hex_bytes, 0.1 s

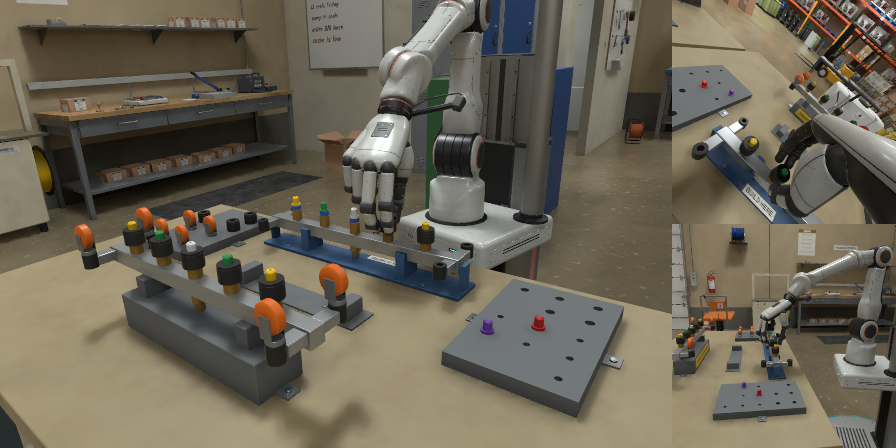R 85 293 842, -1 100 1, -48 0 -88, 35, tips 22 38 176, 34 95 178, 9 95 178, -14 57 94, -30 56 84. Base. Camera 402, -2 33 94, 100 5 0

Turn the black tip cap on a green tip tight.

8008008007FE80173BBDE800800800800800800800800800800800800800800800800800800
